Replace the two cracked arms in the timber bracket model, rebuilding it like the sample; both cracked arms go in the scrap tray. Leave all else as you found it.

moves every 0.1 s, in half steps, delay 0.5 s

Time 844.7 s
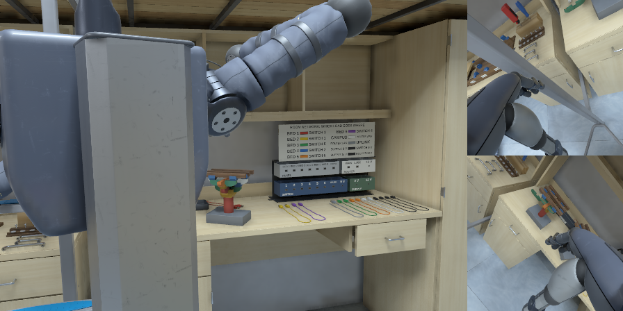C507 R483516527500600500445500583096t515488623i521606624m504606625r487607622l472604602e555453454 L389566510500600500555500416096t515512623i521394624m504394625r487393622l472396602e350546434

hold
Lm500502500
Li498500500m500519499r500511501l500502501
Li496500500m500544485r500542494l502524507
Li495500500m502556462r502564467l506554496
Lm502543456r503553448l507562468
Li498500500m502519467r502525452l504540454
Lm501505486l502513464
Lm500502493
Lt500499500i499501500m500500495r500500497l501499493
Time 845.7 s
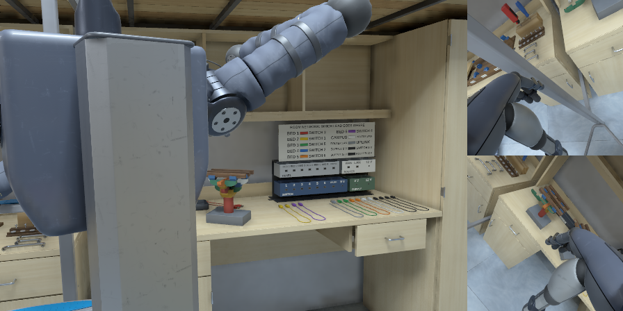C507 R483516527500600500445500583096t515488623i521606624m504606625r487607622l472604602e555453454 L389566510500600500555500417081t515512623i518394624m504437611r488435615l474421609e350546434

R498504500 L496496497502500498500t500491501i499509501
R494512499498498502500 L491492494505500495500t500488501i500511501e482494489
R488526498496496501500 L482484489510498488500t500485501i500515501e470496476
R482542497493494503500 L474476485516498480500t500487500i500513500
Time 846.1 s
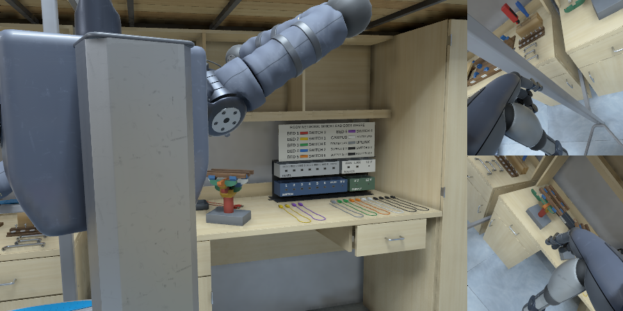C507 R483516527500600500445500583096t515488623i521606624m504606625r487607622l472604602e555453454 L389566510500600500555500417072t515512623i516395624m506456579r490460568l478461564e350546434

R478552496491492503500 L472470483519498475500t500487500i500513500
R476556496491490505500 L476468486521500473500t500487500i500512500
R476558496491490505500 L487468492521502471500t500487500i500512500
R476558496491490505500 L499468496522504469500t500489500i500512500
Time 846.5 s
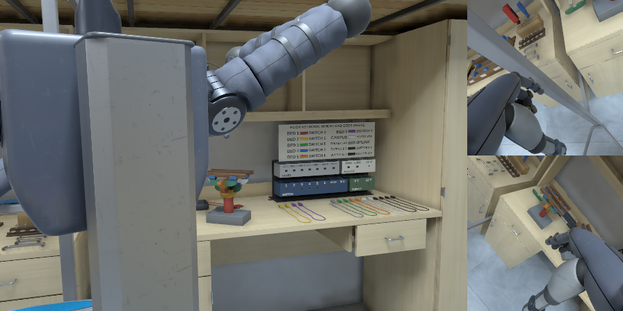C507 R482519527499600498444501583096t515488623i521606624m504606625r487607622l472604602e555453456 L387564509504600504556501417054t515500624i515407625m506456574r490460566l479461559e347545432

R478558496491492503500 L508470499522508469500t500491500i500505500
R478558498491492505500 L514472502521510471500t500497500i500505500
R476556498491492505500 L522472504523510472500t500498500
R476556498491490505500 L526474504521512471500t500501500i500502500
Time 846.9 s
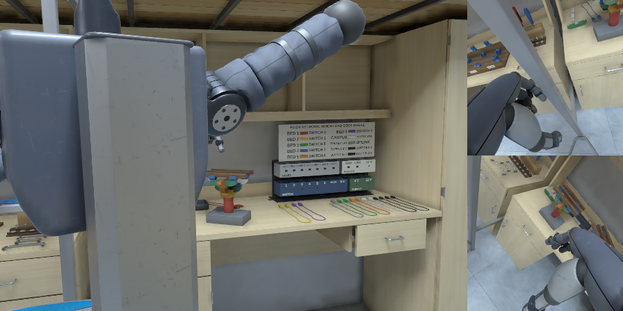C507 R478529526497600492439504579096t515488623i521606624m504606625r487607622l472604602e555456463 L383558507521596517556502417033t515487624i515421625m506456574r490460566l479461559e342548423

R478556496491490503500 L530474503521514473500t501492498i501509498m500500499r500500499l500500499e502516474
R478558496491492503500 L532472502521514473500t500498500i500501500m500500501r500500501l500501500
R476556498491492505500 L535472496521516473500t500494499i500506499m500500499r500500499
R476554496491492505500 L534472492523516474500t499503501i499497501m500500501r500500501
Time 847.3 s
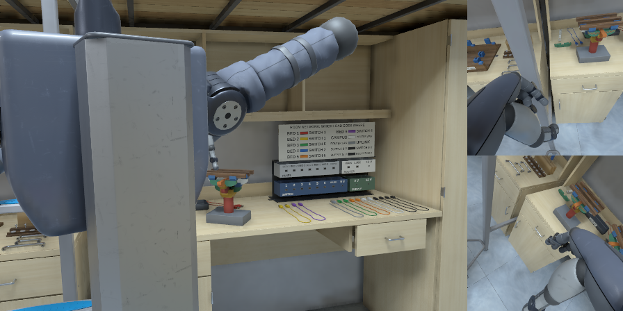C507 R472543525495599484433508574096t515488623i521606624m504606625r487607622l472604602e555464476 L387550508545584531551504414020t515478624i515430625m506456574r490460566l479461559e340554413

R482544497493494503500 L533474487523518475500t499501501
R488530498498494502500 L530474481523518475500
R494514499 L525472472522518477500
R498504498500500500500 L521472461524518478500i500499500
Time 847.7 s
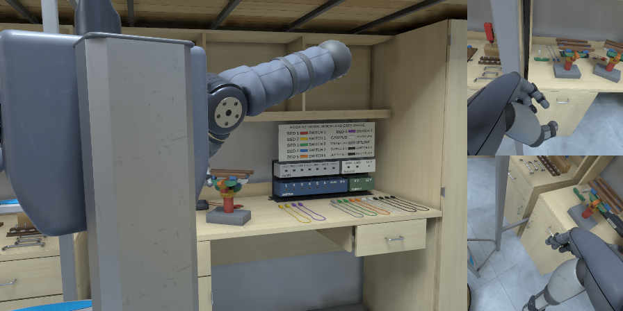C507 R467555524493597477428511568096t515488623i521606624m504606625r487607622l472604602e555476485 L394544508564568536543508410014t516474624i516433625m506456574r490460566l478461559e342557408

L511474447526520478500
L502476431526520480500
L486478418525516484500
L474482406524514488500
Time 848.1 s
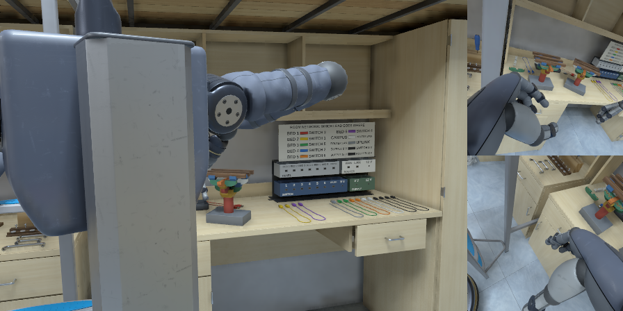C507 R464563524493596474425512565096t515488623i521606624m504606625r487607622l472604602e554485489 L402537504579549537533517407016t515475625i515432625m506456574r490460566l478461559e343561401

L462488400522510492500e474466380
L456494401519506495500e509486376
L456500401518502499500
L456504401516500501500
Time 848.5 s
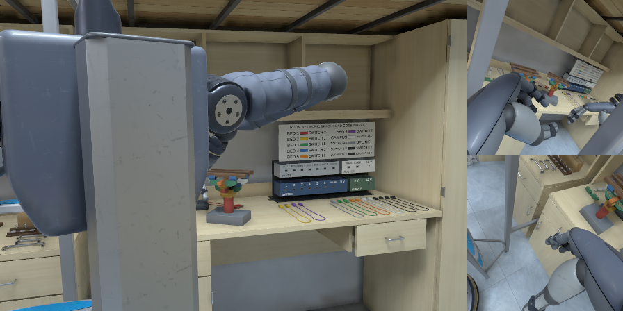C507 R464563523493596474425512565096t515488623i521606624m504606625r487607622l472604602e554485489 L403532493589532533524529407016t515475625i515431625m506456574r490460566l478461559e340561390

L454510401515496505500
L452518402515494507500
L456526401512492510500
L462534402512488514500
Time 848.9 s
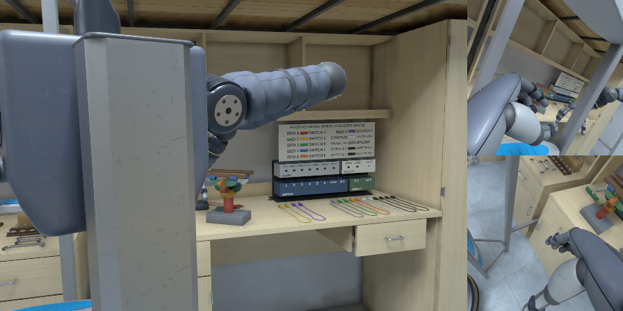C507 R464562523493596474425512565096t515488623i521606624m504606625r487607622l472604602e554484489 L393529469592523533521543412016t515475625i515431625m506456574r490460566l478461559e337554359

L478546407513482518500
L495558414515480521500
L522570431512478522500
L547578451512478524500
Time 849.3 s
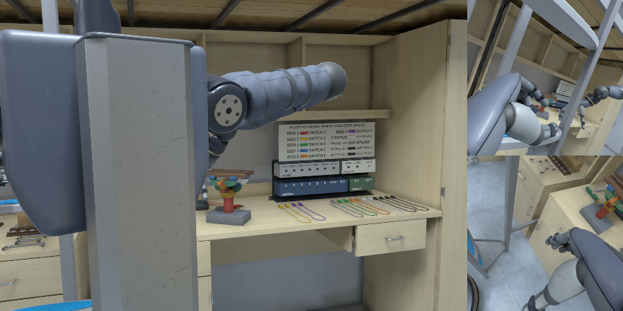C507 R464563523493596474425512565096t515488623i521606624m504606625r487607622l472604602e554485489 L383533449588523541524553419016t515475625i515431625m506456574r490460566l478461559e356554334

L568578473510480522500e641480492
L579574491509484520500e616476500
L575562503507488517500e572474496
L564550507506492513500e530474489
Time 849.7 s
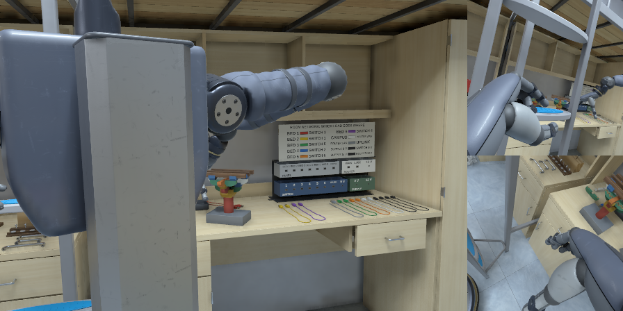C507 R464562523493596474425512565096t515488623i521606624m504606625r487607622l472604602e554485489 L380542433578530554526563427016t515475625i515431625m506456574r490460566l478461559e379552322

L548536506503494509500e506480489
L530524503501496506500e501488492
L516512501e499494496
L506504501
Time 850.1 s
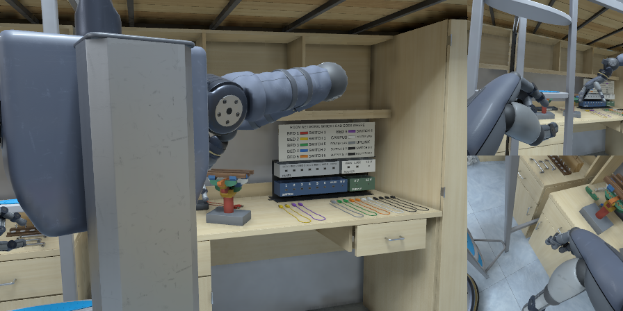C507 R464563523493596474425512565096t515488623i521606624m504606625r487607622l472604602e554485489 L396560429563537568526573437016t515475625i515431625m506456574r490460566l478461559e413547319

hold
hold
hold
hold
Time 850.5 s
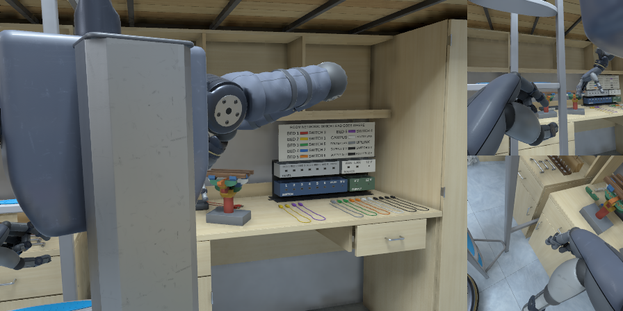C507 R464563523493596474425512565096t515488623i521606624m504606625r487607622l472604602e554485489 L403565430559538571524575439016t515475625i515431625m506456574r490460566l478461559e414544317

E497501
E480505
E451512
E416520
E387528
E370532
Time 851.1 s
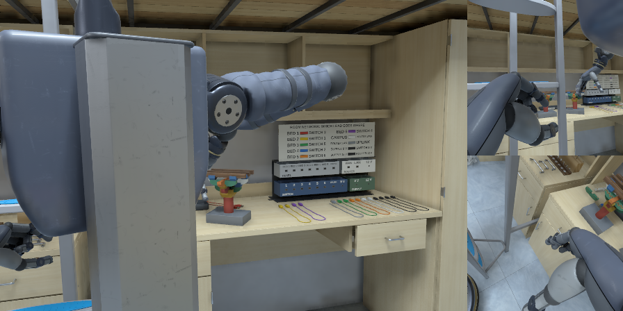C507 R464563523493596474425512565096t515488623i521606624m504606625r487607622l472604602e554485489 L403566430559539571524575439016t515475625i515431625m506456574r490460566l478461559e414544317

E368532
E383528
E413521
E449513
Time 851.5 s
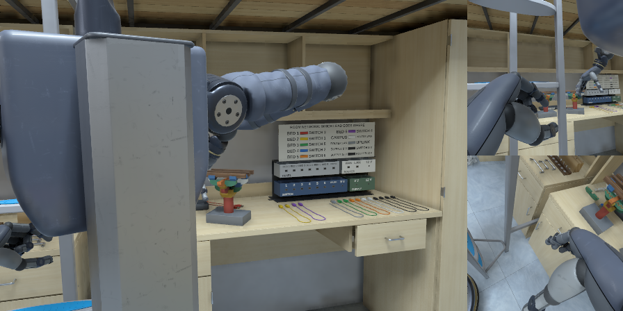C507 R464563523493596474425512565096t515488623i521606624m504606625r487607622l472604602e554485489 L403566430559538571524575439016t515475625i515431625m506456574r490460566l478461559e414544317

hold
hold
hold
hold
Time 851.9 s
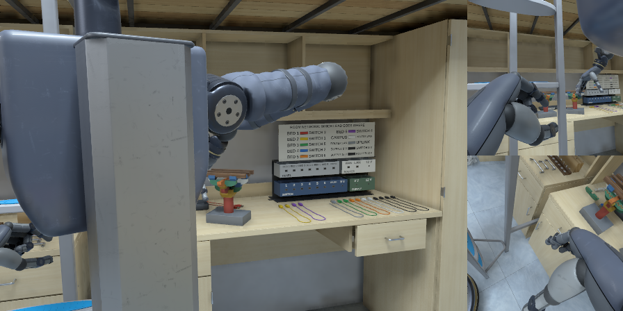C507 R464563523493596474425512565096t515488623i521606624m504606625r487607622l472604602e554485489 L403566431559539571524575439016t515475625i515431625m506456574r490460566l478461559e414544317

hold
hold
hold
B500500496
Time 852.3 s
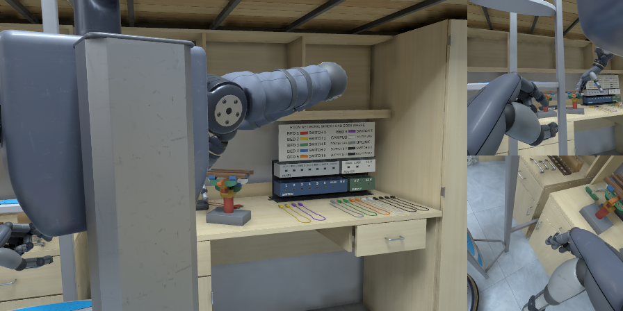C507 R464563523493596474425512565096t515488623i521606624m504606625r487607622l472604602e554485489 L403566430559538571524575439016t515475625i515431625m506456574r490460566l478461559e414544317

B499500489
B498500482
B497500475
B496500469
B495500462
B495500457
R501500499 B495500451
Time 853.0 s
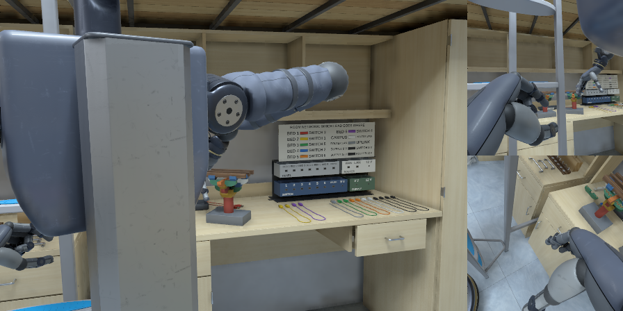C507 R466563523493596474426512566096t515488623i521606624m504606625r487607622l472604602e555485488 L404566431560538570523575439016t515475625i515431625m506456574r490460566l478461559e413544317

L502500501 B494500446
B493500441
B492500436
B492501431
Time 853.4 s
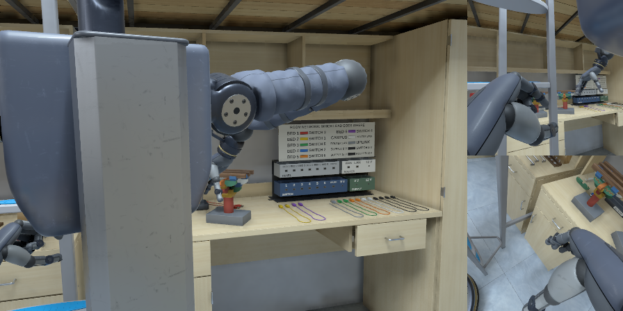C507 R480563519490596475434512574096t515488623i521606624m504606625r487607622l472604602e567485472 L408566434567538563517575436016t515475625i515431625m506456574r490460566l478461559e404544320

R503498499 B491501427
B491501424
R500500500 B491501422
B491501419
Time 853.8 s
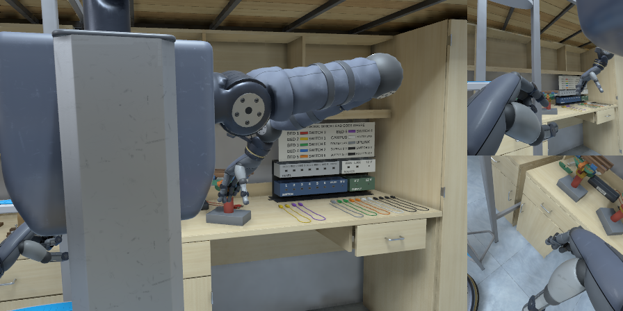C507 R498563511486596476445512582096t515488623i521606624m504606625r487607622l472604602e576484455 L415566438575538553508575435016t515475625i515431625m506456574r490460566l478461559e396544325

B490501417
B490501415
B490501414
B490501414
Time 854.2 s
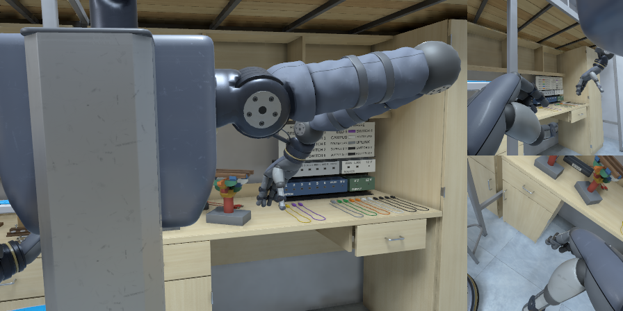C507 R523562495481596480464512592096t515488623i521606624m504606625r487607622l472604602e587484423 L426566441585539536494575435016t515475625i515431625m506456574r490460566l478461559e383544335

B490501414
B490501415
B490501416
B490501418
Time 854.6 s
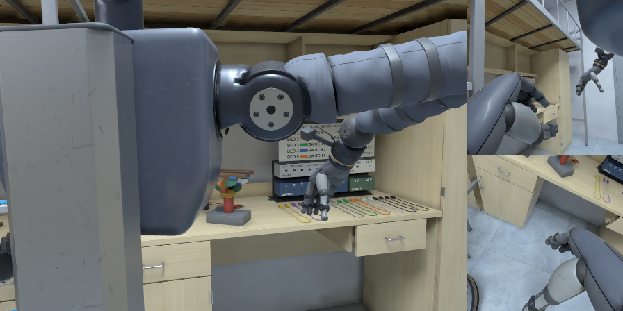C507 R546563470477596485487512598096t515488623i521606624m504606625r487607622l472604602e591484385 L439566441591539514478575438016t515475625i515431625m506456574r490460566l478461559e371544349

B491501420
B491501423
B492501426
B492501430
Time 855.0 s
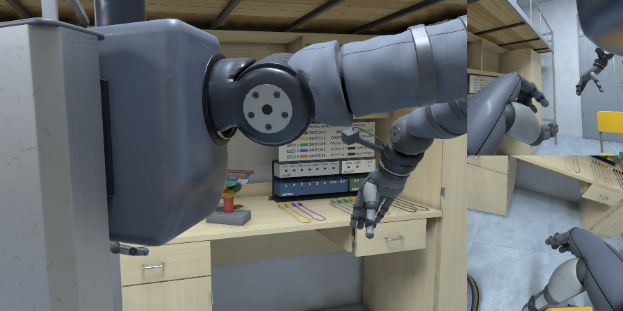C507 R564563435474596492516512598096t515488623i521606624m504606625r487607622l472604602e581484336 L454566438591539487461575447016t515475625i515431625m506456574r490460566l478461559e362544372

B492501434
B493501439
B494501444
B494501449
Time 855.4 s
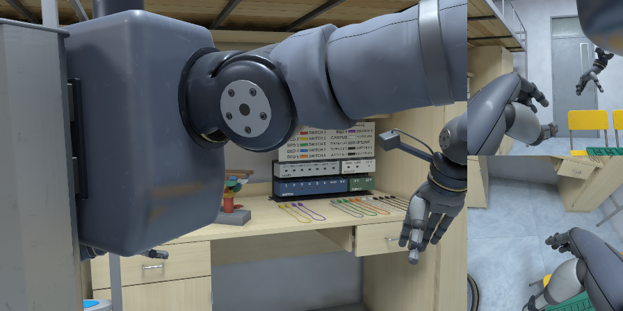C507 R572563403473596499539512591096t515488623i521606624m504606625r487607622l472604602e565484304 L465566432586539466450575458016t515475625i515431625m506456574r490460566l478461559e360544389

B495501454
B496501460
R500500503 B496501466
L498500501 B496501472
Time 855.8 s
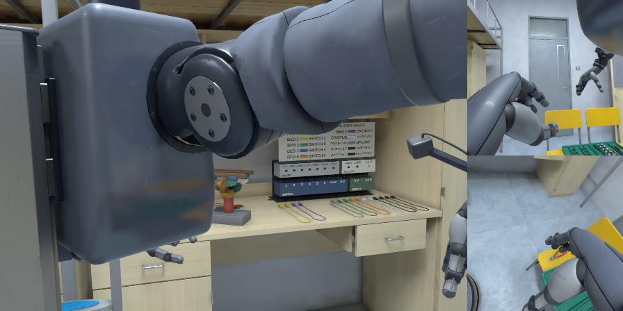C507 R572563379473596504554512583096t515488623i521606624m504606625r487607622l472604602e551484286 L471566426579539452443575467016t515475625i515431625m506456574r490460566l478461559e360544400

B498501479
B499501486
B499501492
hold
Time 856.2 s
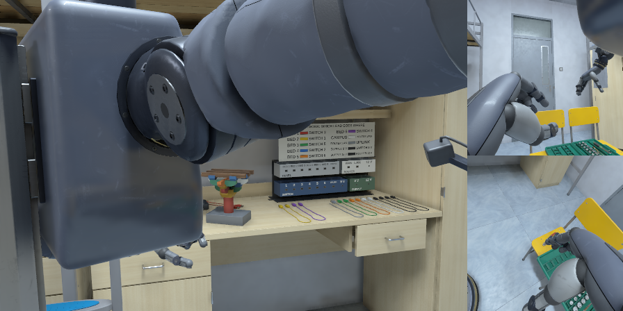C507 R569563360474596507565512575096t515488623i521606624m504606625r487607622l472604602e536484271 L476566421571538441439575476016t515475625i515431625m506456574r490460566l478461559e363544410

hold
hold
B501500501
B505500503
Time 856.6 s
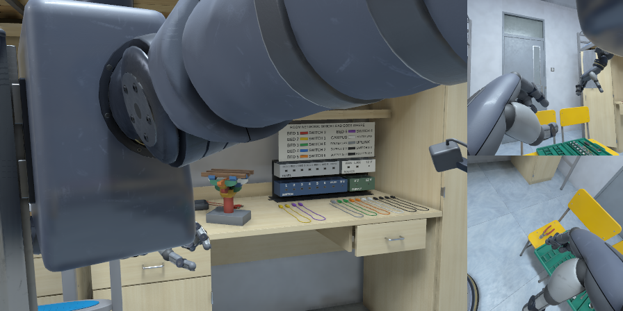C507 R567563352474596509570512570096t515488623i521606624m504606625r487607622l472604602e528484264 L478566418567538437438575480016t515475625i515431625m506456574r490460566l478461559e364544415

B512500505
B519500507
B524500508
B530500511
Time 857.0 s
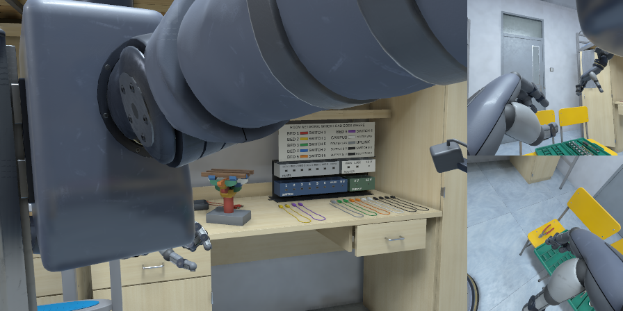C507 R567563351474596509570512570096t515488623i521606624m504606625r487607622l472604602e527485264 L478566418567538436437575480016t515475625i515431625m506456574r490460566l478461559e364544415

B536500514
B541500517
B546500521
B551501524
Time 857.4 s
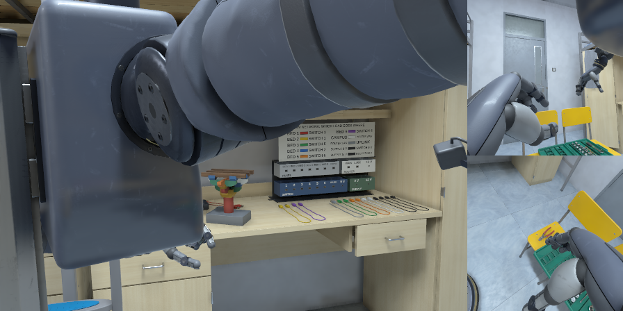C507 R572562357474596508568512572096t515488623i521606624m504606625r487607622l472604602e537484270 L482566422569538438438575478016t515475625i515431625m506456574r490460566l478461559e369544416

B556501527
B559501529
B563501531
R500500503 B566502534
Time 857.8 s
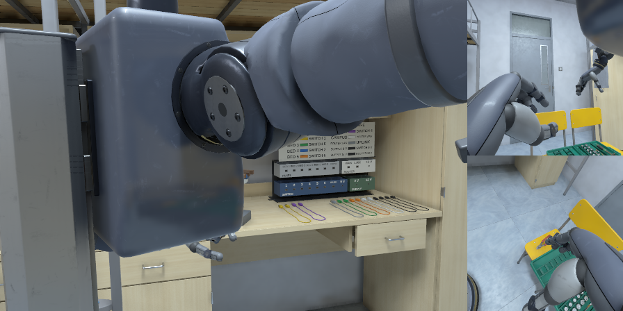C507 R586562372474596507565512575096t515488623i521606624m504606625r487607622l472604602e557484284 L493566432572538442439575475016t515475625i515431625m506456574r490460566l478461559e382544421

B569502535
B571502536
B572502536
B573502538
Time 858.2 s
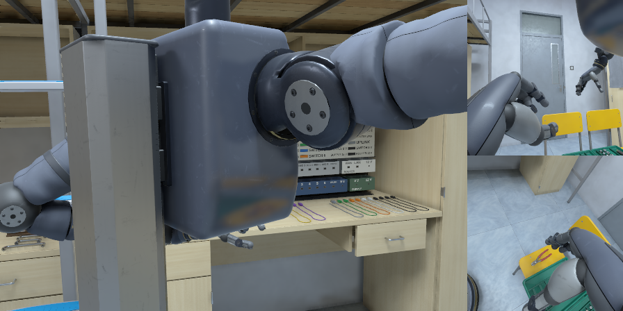C507 R607563397473596505558512580096t515488623i521606624m504606625r487607622l472604602e586485308 L509566449576539448441575470016t515475625i515431625m506456574r490460566l478461559e399544429

L498500501 B574503538
B575503538
B574503536
B573502534
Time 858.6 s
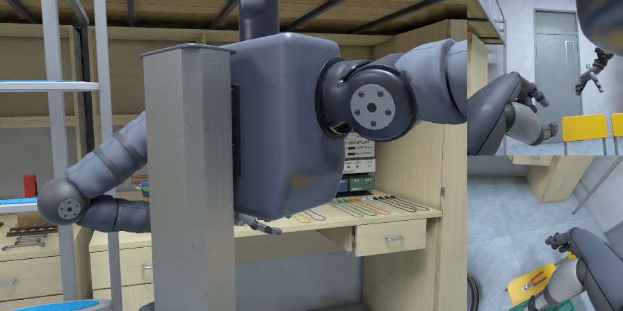C507 R629563430473596502549512586096t515488623i521606624m504606625r487607622l472604602e618485340 L526566471581539456445575464016t515475625i515431625m506456574r490460566l478461559e419544441

B571502535
B569502535
B567502535
B564502532
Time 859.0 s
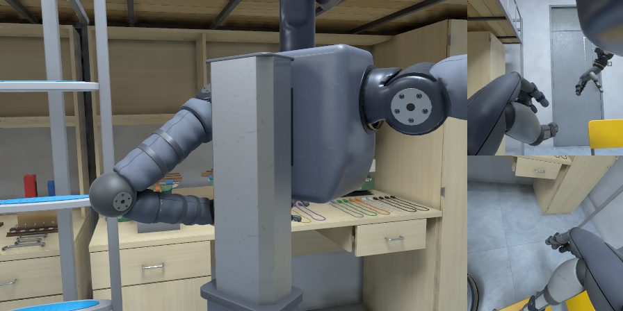C507 R646563464473596499540512591096t515488623i521606624m504606625r487607622l472604602e641485368 L540566494585539465449575459016t515475625i515431625m506456574r490460566l478461559e434544451

B560502530
B556502528
B552502525
B548501523
